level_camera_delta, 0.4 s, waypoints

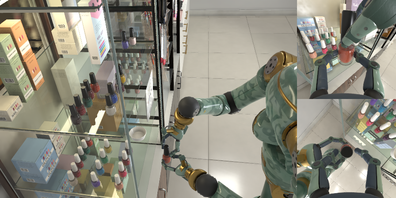R 12 715 619, -43 87 -24, -56 -5 83, 29, tips 0 -20 97, 0 20 97. L 12 752 615, -64 14 75, 76 0 65, 20, tips 0 14 96, 0 -16 97. Camera 1855, -4 62 78, 100 7 0

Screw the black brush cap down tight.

R498503499531474460499t500499500i500500500 L500500500500500500485t500469478i500541460
